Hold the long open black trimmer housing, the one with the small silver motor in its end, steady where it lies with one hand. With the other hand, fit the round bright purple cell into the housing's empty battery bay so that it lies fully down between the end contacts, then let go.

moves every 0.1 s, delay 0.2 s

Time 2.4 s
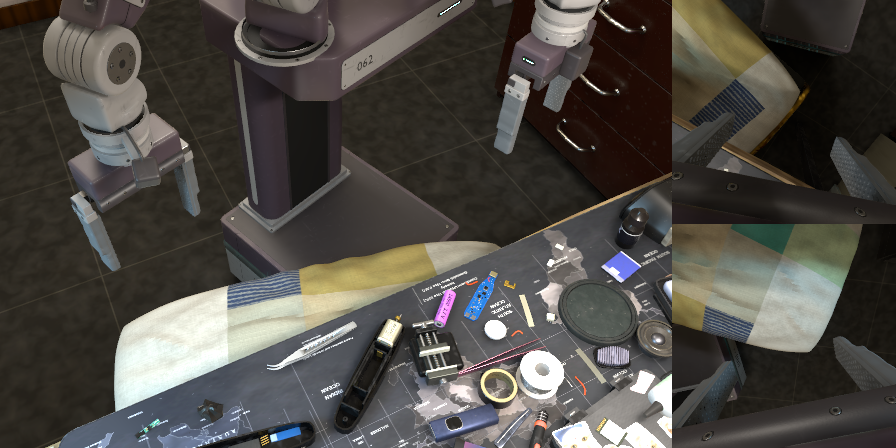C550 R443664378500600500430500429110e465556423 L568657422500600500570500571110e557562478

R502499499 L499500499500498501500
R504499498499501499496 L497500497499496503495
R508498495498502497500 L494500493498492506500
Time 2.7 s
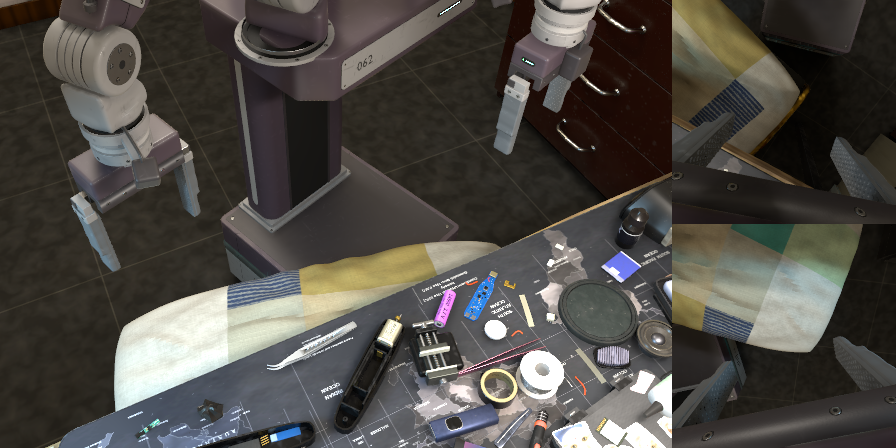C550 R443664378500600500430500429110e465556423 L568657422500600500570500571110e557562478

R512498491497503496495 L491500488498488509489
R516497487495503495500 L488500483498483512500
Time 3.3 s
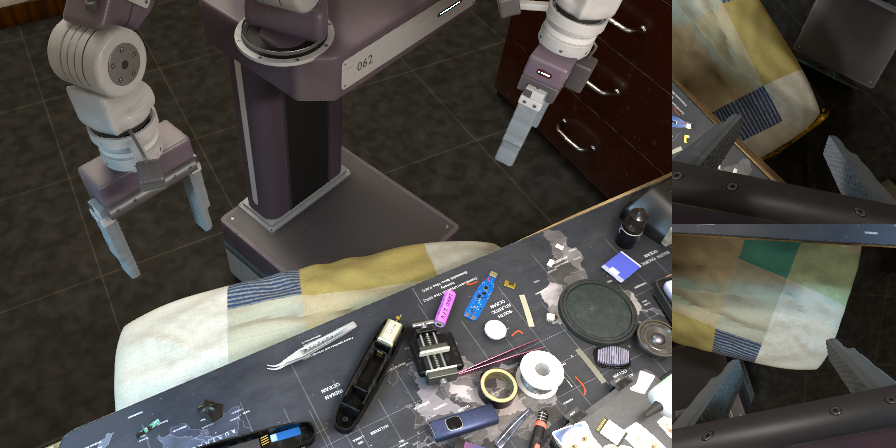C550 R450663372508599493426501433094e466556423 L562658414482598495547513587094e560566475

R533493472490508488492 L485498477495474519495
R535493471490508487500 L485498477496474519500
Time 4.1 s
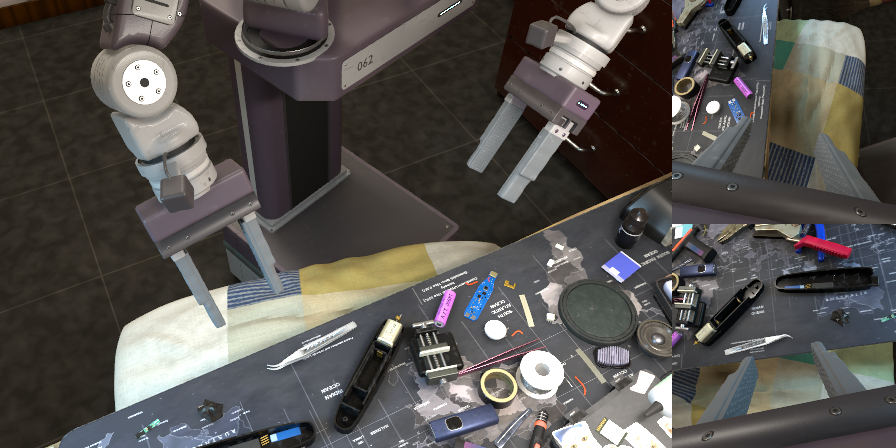C550 R478658348535587465415513449062e469558419 L549657394451576457465528589072e566569473

R533493471490508487494 L489498476495474518493
R527498474492507490500 L489498476496475518500
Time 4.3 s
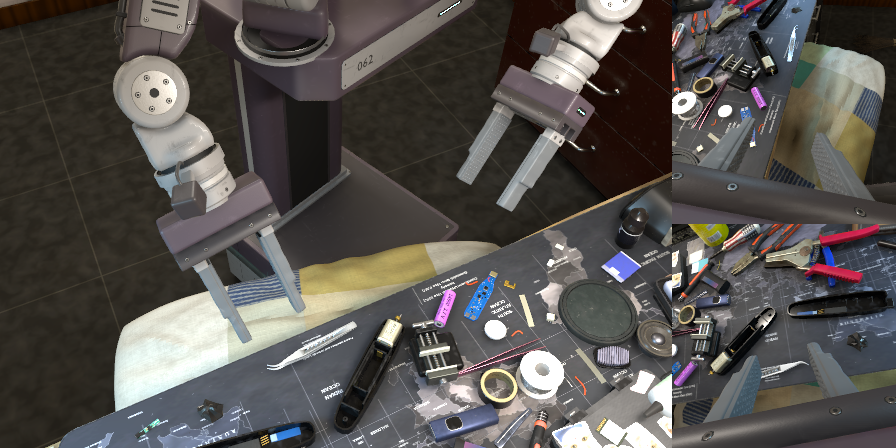C550 R485656341540581456413517453054e471559417 L546656388450568446445524580066e565570472

R522504479494505493500 L489499476496475518494
R517510484496502496500 L489504476497479515500
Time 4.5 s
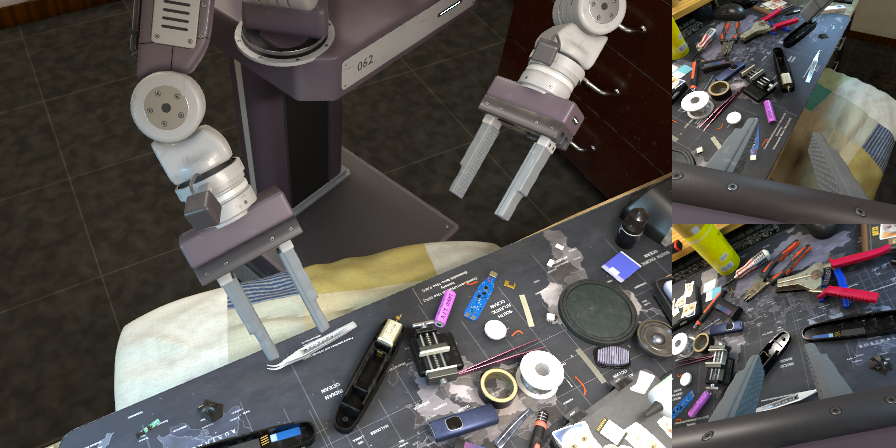C550 R492655335544574449413522457048e472560414 L544656383453559435428518567059e563571471

R512514488498501498496 L489510476497484511496
R508514490 L490517479498490506500
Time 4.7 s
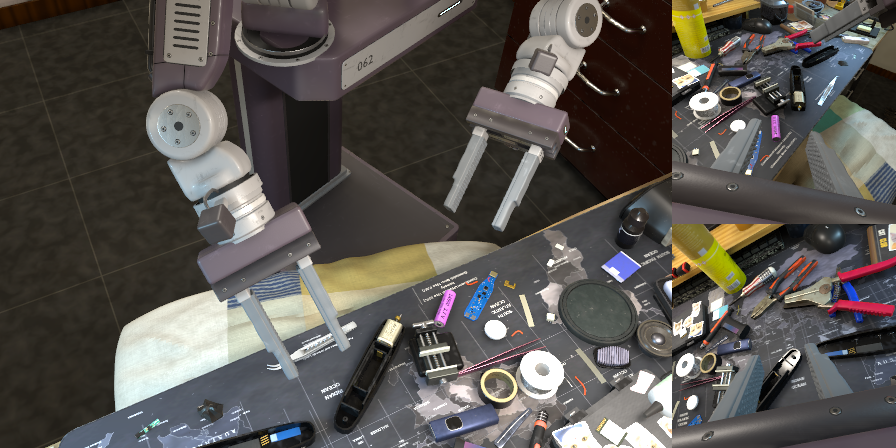C550 R497656330546569444412525459048e474562411 L542656377458552425416508553053e561572469

R506512493 L492521483
R504507496 L494517489
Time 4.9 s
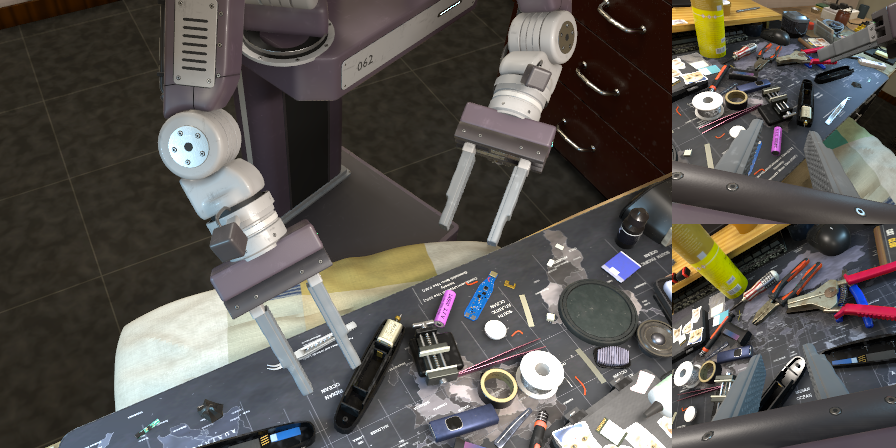C550 R500659327546568443412526459044e475565408 L540658372463547420409501542049e558576466

R503503499 L496511494
R501501501
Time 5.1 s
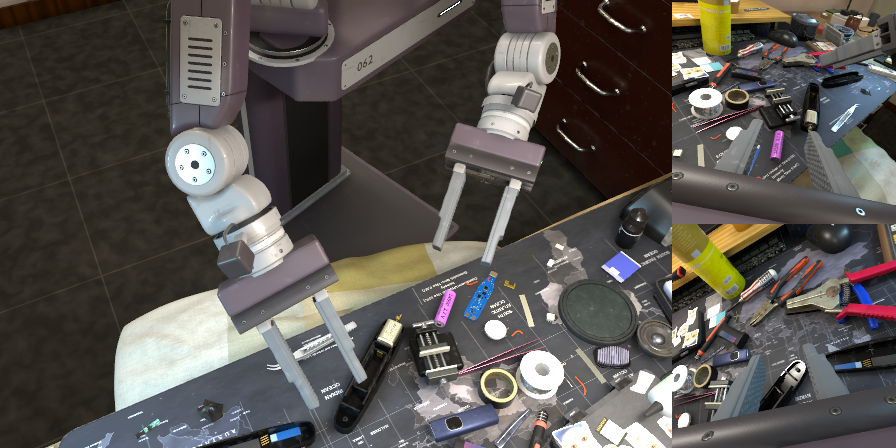C550 R501662325546568443412526459044e475568405 L538662368465546418408500539049e556581462

L499501501500500500497
L499499501500500500497
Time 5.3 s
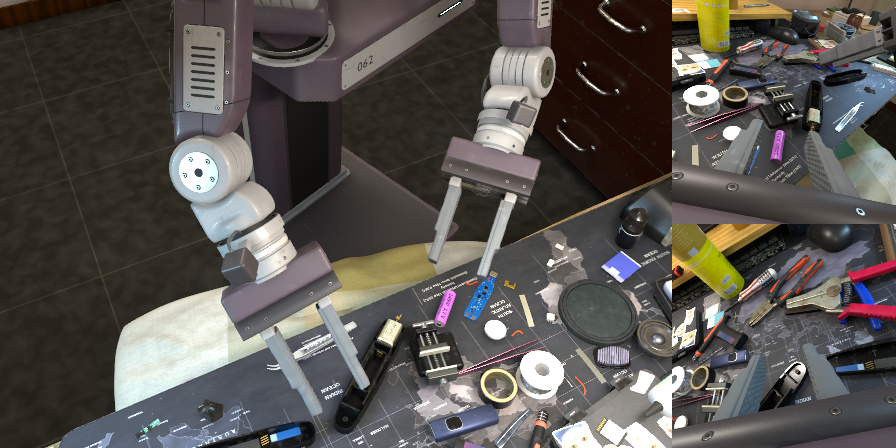C550 R502663324546568443412526459044e475568405 L537665366466546418408500539049e556583461

hold
hold
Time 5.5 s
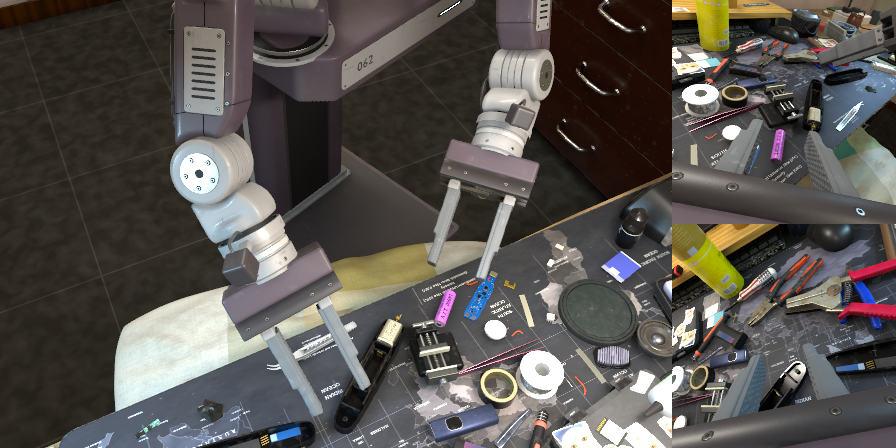C550 R502663324546568443412526459044e475569404 L537666366466546418408500539045e556584461

hold
hold
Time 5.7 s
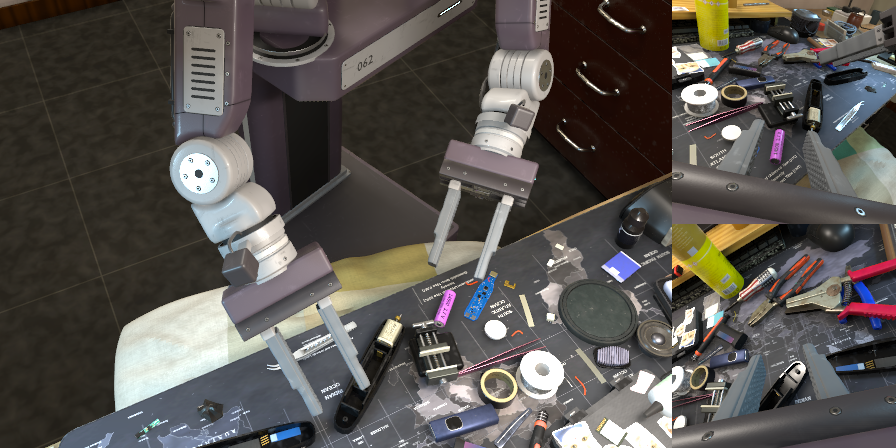C550 R502663324546568443412526459044e475569404 L537666366466546418408500539046e556584461

L500499502
R500497502 L500498503
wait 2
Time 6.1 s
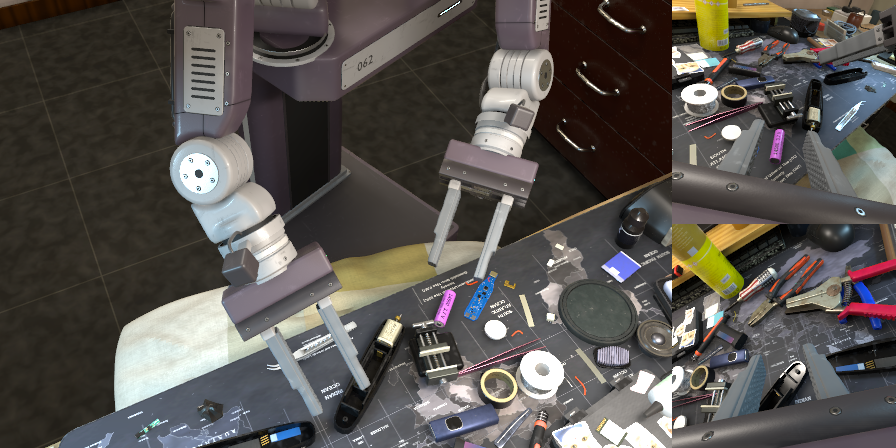C550 R502663324546568443412526459044e475569404 L537666366466546418408500539046e556584461

hold
R501502500 L500501500499500501497
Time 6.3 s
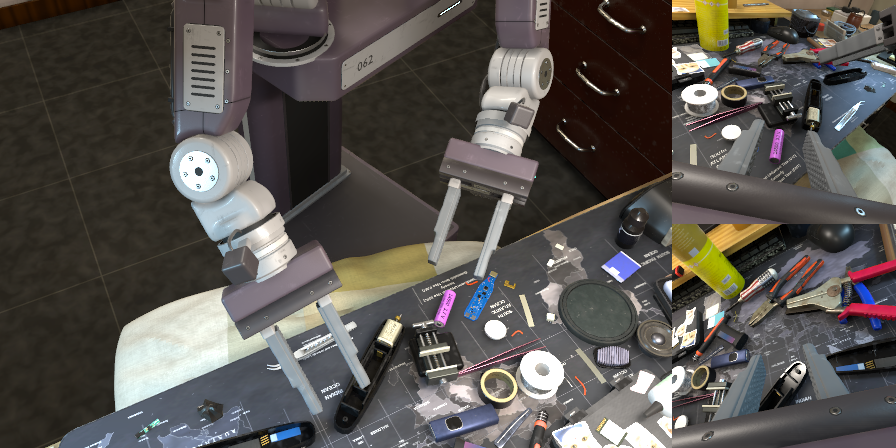C550 R502663324546568443412526459044e475568405 L537665366466546418408500539046e556583461

R503506499500500500497 L500503498499500501496
R504512496499501500500 L499507496498500501500
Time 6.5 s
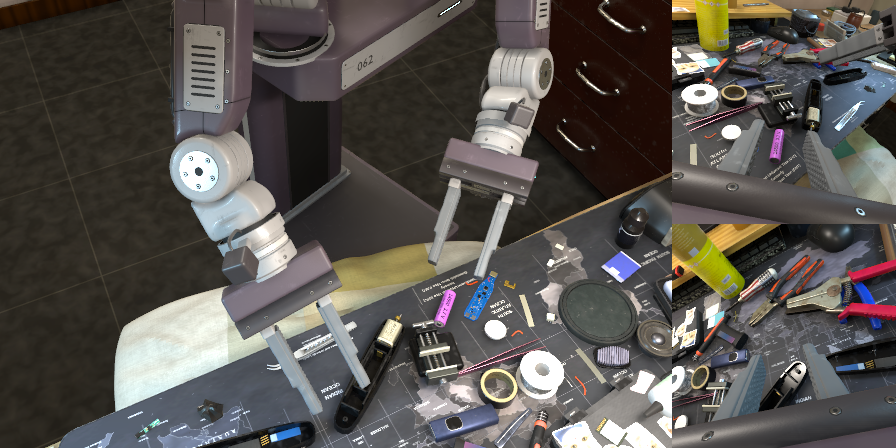C550 R502663324546568443412526459044e475568405 L537665366465546418408500539046e556583461

R505516494 L498511494497500501497
R504516495500501500500 L497513493497500501500
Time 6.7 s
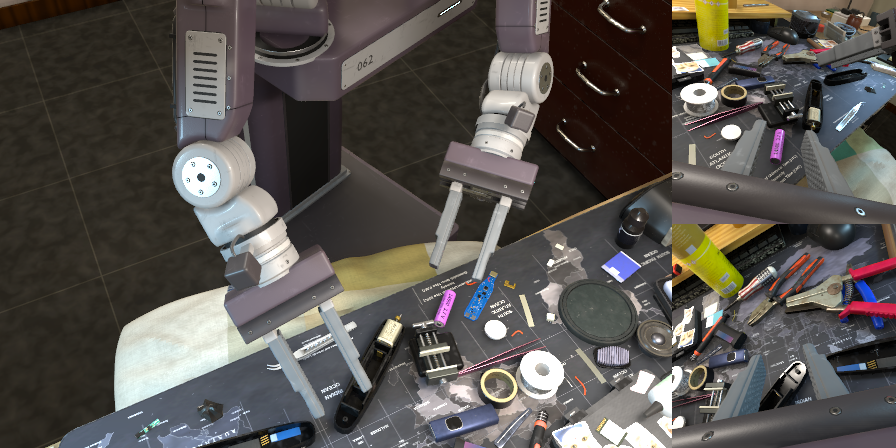C550 R503666323546567442412526460041e476570403 L537667365465544418408500539042e556586460

R503513497 L497512494497500501497
R501510499 L498509497
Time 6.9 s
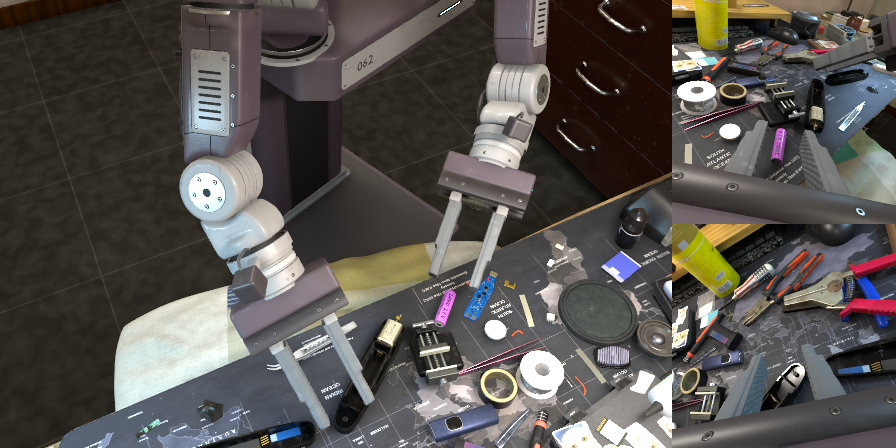C550 R504670322546567442412526460041e476573400 L536670363465542417408500539039e556590458

R501508501 L499507499499500500497
R500507502 L500505500
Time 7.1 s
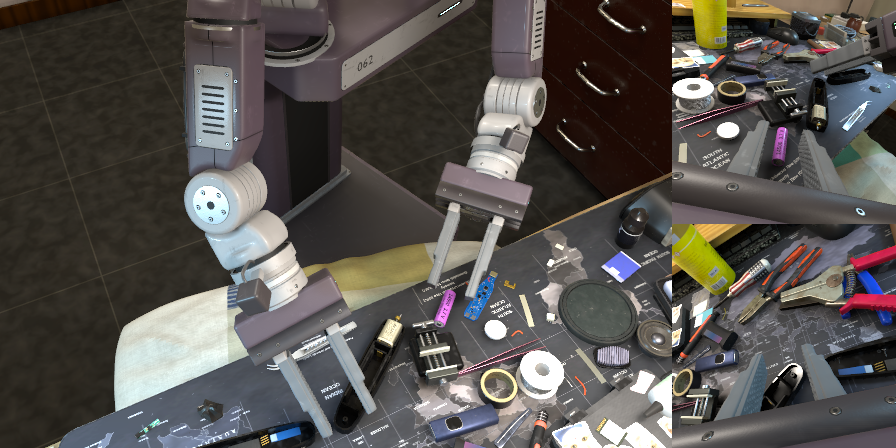C550 R504672321546568442412526460041e476574400 L536672362464541416408500539036e556592457

R500505501499501500497 L500505501500500500497
R500503501499500500496 L500504501
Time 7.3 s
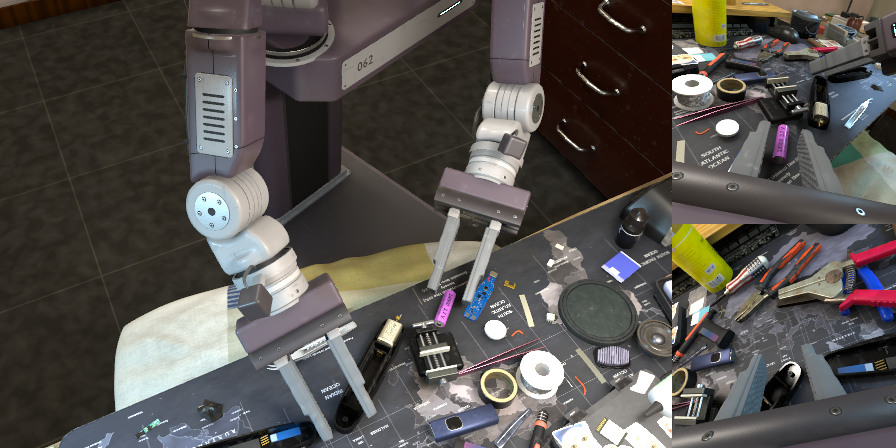C550 R504674321546568442412526461041e476576398 L535674362464541416408500539033e556594456

R500500502500500500500 L500504501500500500497
R500499501
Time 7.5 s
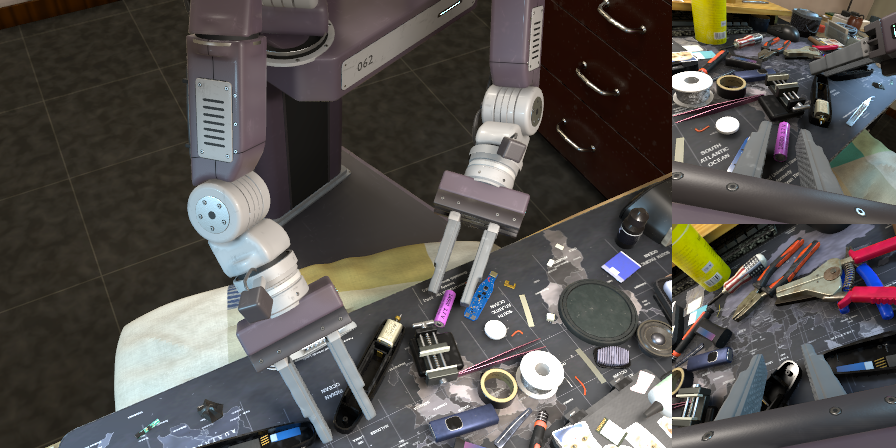C550 R504675321546567441412526461040e477577398 L535675362464541416408500539030e556595456

R500499501500500500497
hold
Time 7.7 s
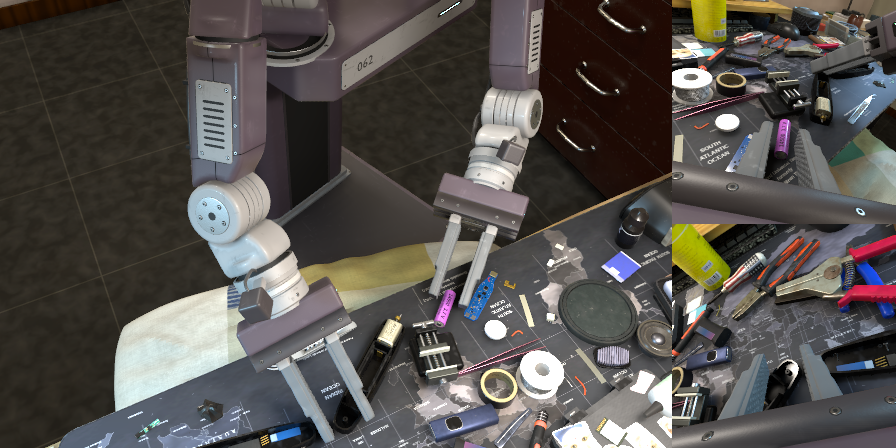C550 R504675321545567442412526461037e476577398 L535676362464541416408500539027e556596456

R500498501500500500497 L500499501499500500497
L500499501499500500496
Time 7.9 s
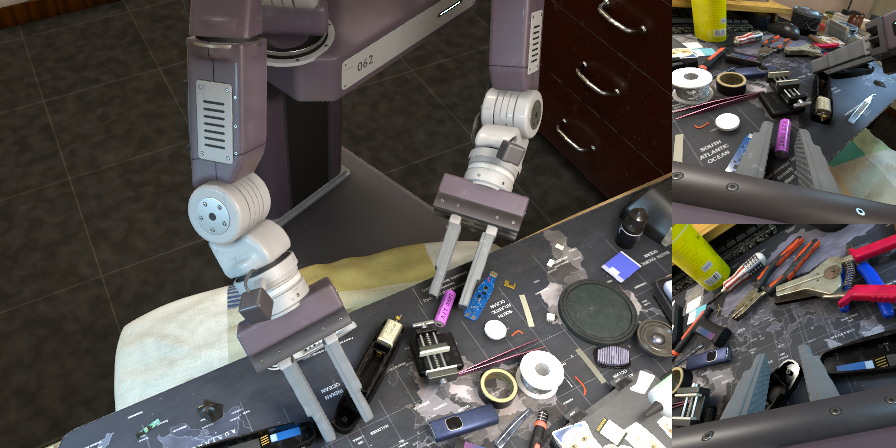C550 R504675321546567442412526461034e476577398 L535676362464541416408500539027e556596456

L500499501500500500497
hold
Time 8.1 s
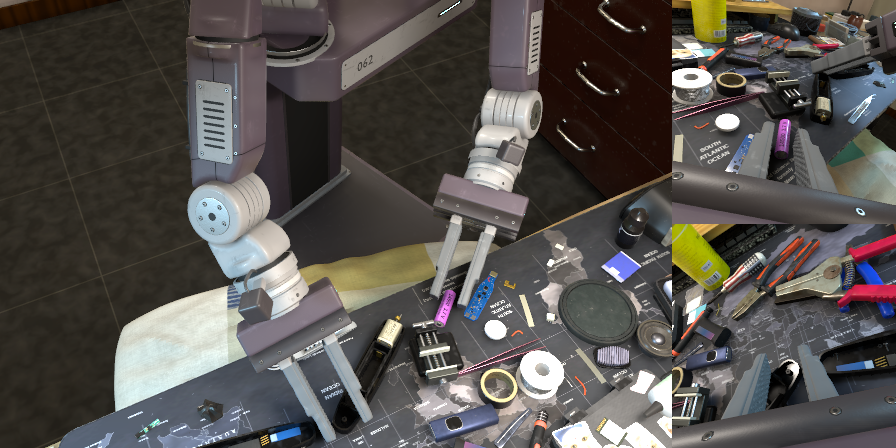C550 R504675321545567442412526461033e476577398 L535676362464540416408500539023e556596456

L500498501500500500497
R500499502
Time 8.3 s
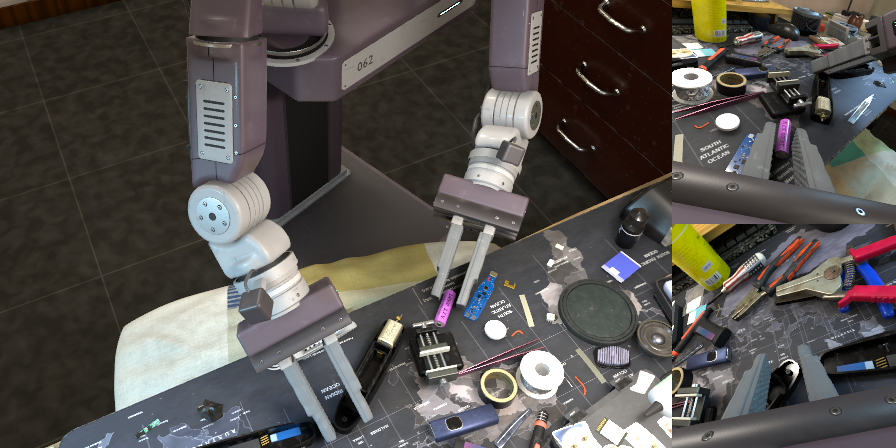C550 R504675321545567442412526461033e477577398 L535676362464541416408500539021e556596456

L500499502500500500497
hold
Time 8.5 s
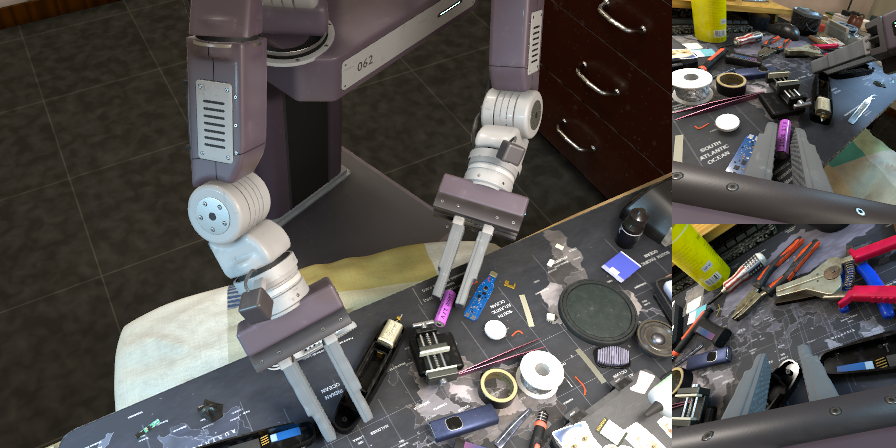C550 R504675321545567442412526461033e477577398 L535676362464541416408500539018e556596456

L500499501500500500497
hold
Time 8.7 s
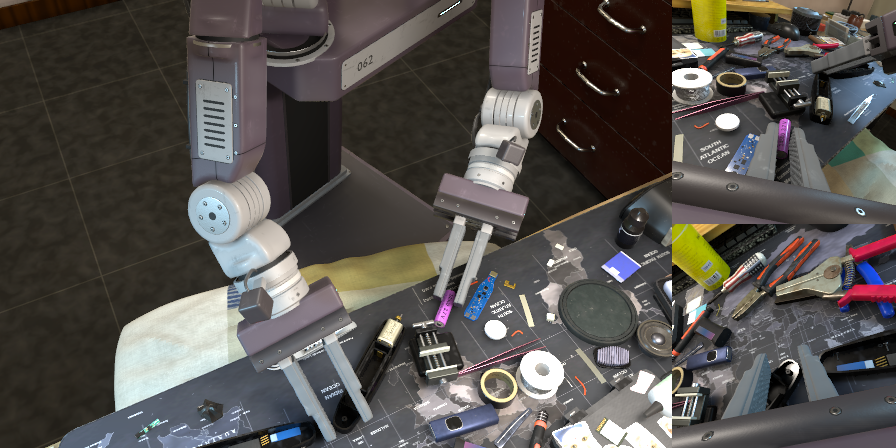C550 R504675321545567442412526461033e477577398 L535676362464541416408500539015e556596456

L500499501500500500497
hold
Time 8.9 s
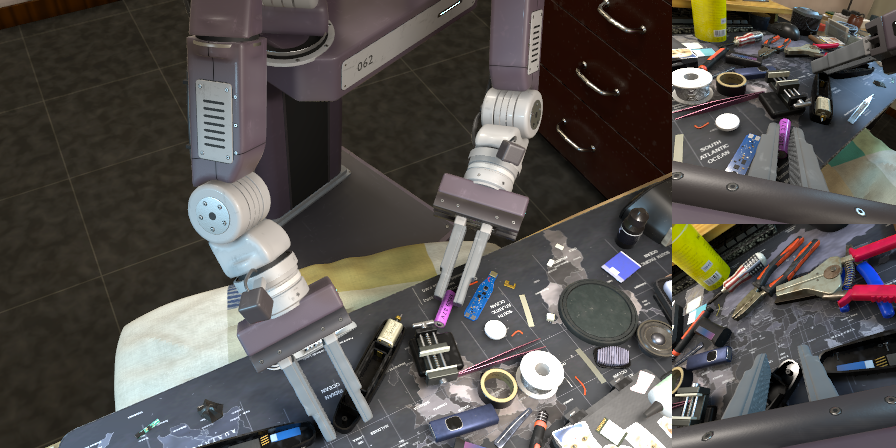C550 R504675321545567442412526461033e477577398 L535676362464541416408500539013e556596456

hold
R500499501
R500500501
R500501501
hold
R500501501
hold
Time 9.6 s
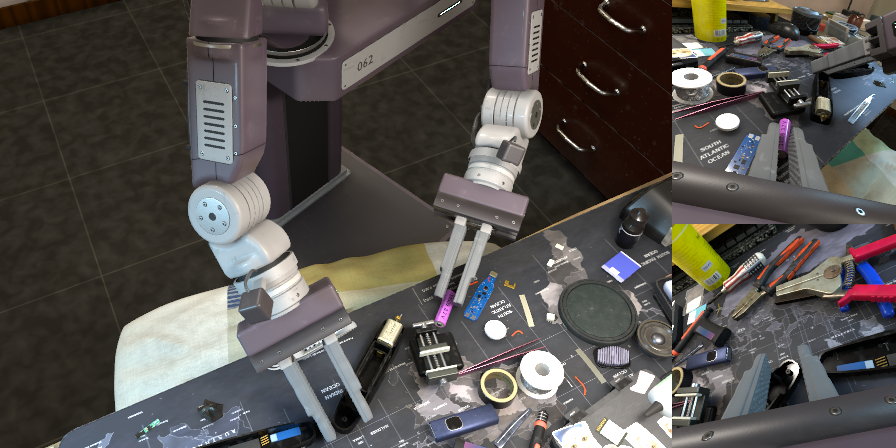C550 R504675321546567442412526461033e476577398 L535676362464541416408500539013e556596456

hold
L499495500499500500494
L498489500499500500494
L497480499500500500494
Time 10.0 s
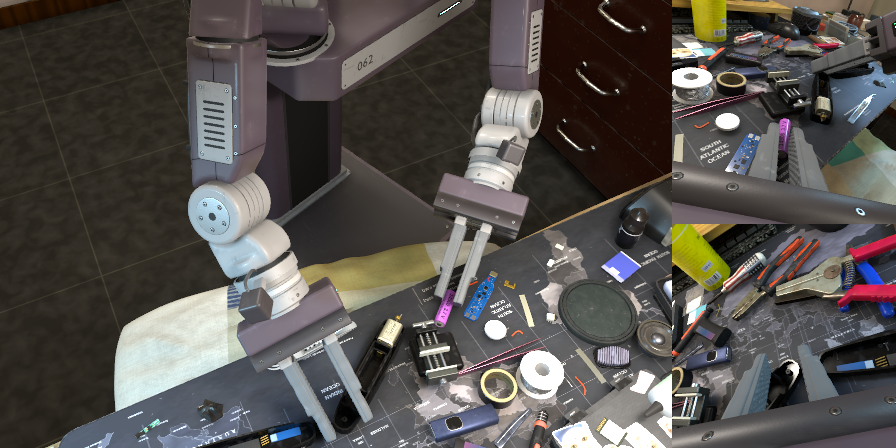C550 R504675321546567442412526461033e476577397 L535676362464541416408500539013e556596456

L495474497
L487475490501502500500
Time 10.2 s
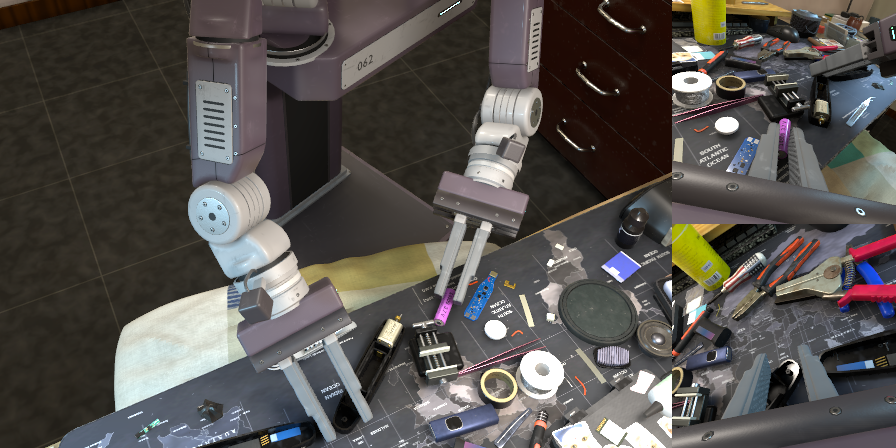C550 R504675321546567442412526461033e476577397 L535674362464540416408500539012e555595456

L477480483501503499500
L469489477502504499500
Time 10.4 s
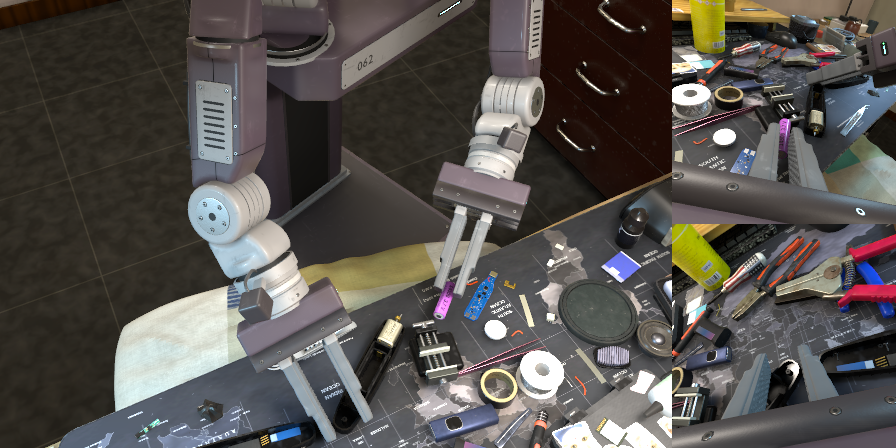C550 R504675321546567441412526461033e476577397 L534669361464541416408500539012e555591457

L465498475502504499500
L467503475502504499500
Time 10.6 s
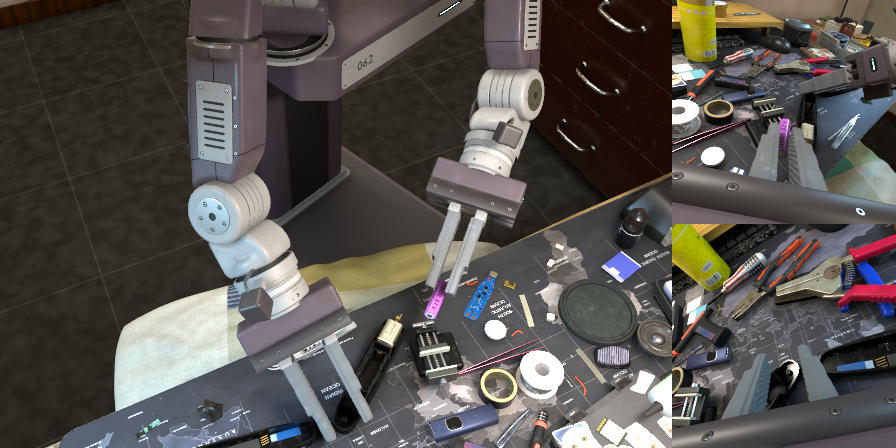C550 R504675321546567441412526461033e476577397 L530664357463542417409500541012e552590458

L472505477501503499500
L480508480501502500500
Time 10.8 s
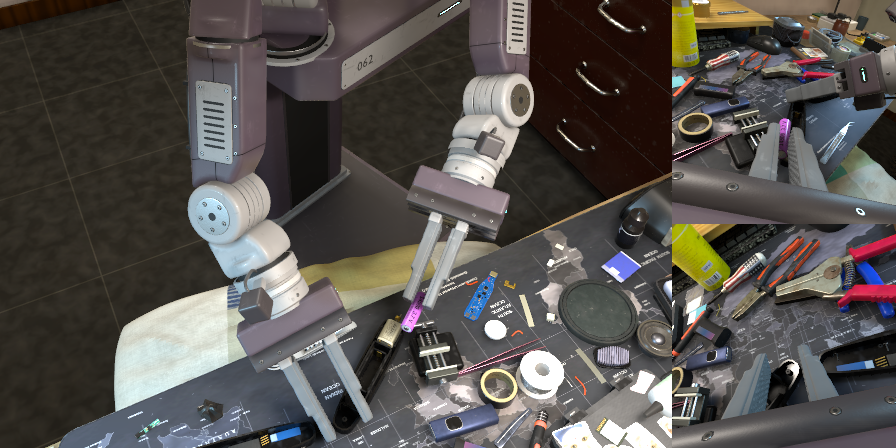C550 R504675321546567441412526461033e476577397 L522664352460544419410500544012e549594456

L486510482
L492509486
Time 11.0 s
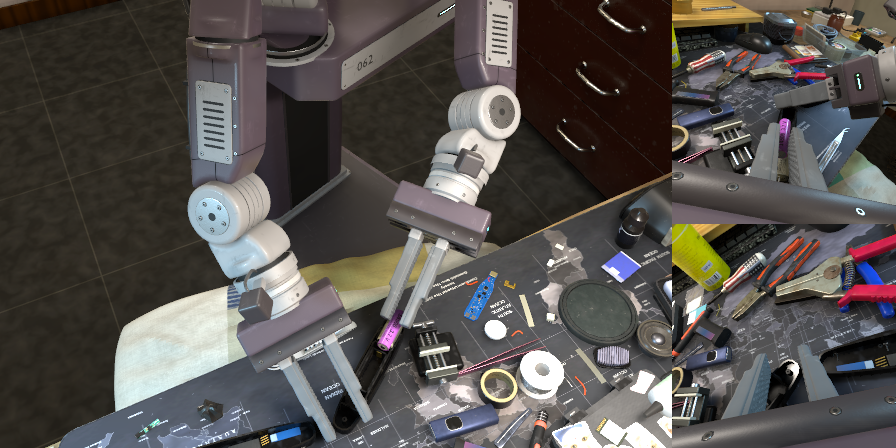C550 R504675321546567441412526461033e477577397 L515666345458545421412500547012e545604453

L495506491
L498503496
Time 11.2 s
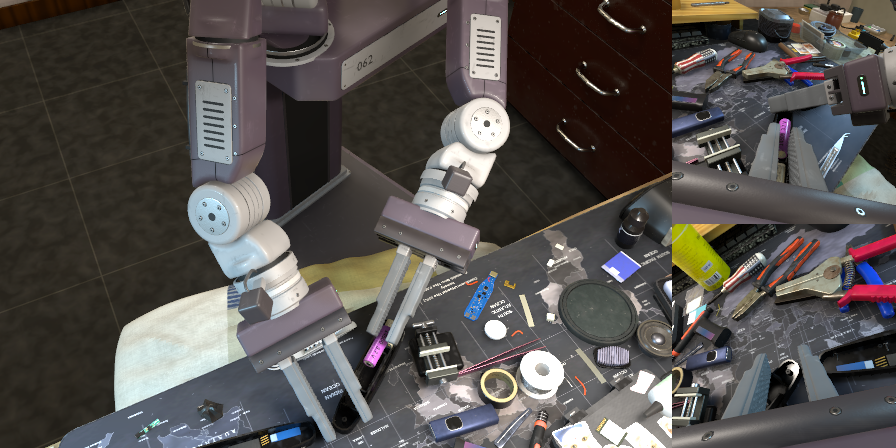C550 R504675321546567441412526461033e477577397 L513667342458546422412499547012e544608453

hold
hold
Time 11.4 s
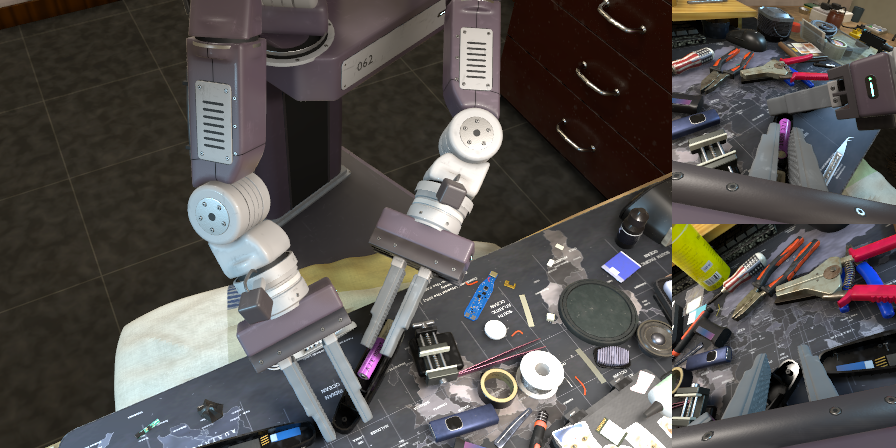C550 R504675321546567442412526461033e476577398 L511669340458545422412499547012e544614452

hold
L500502502500499499500
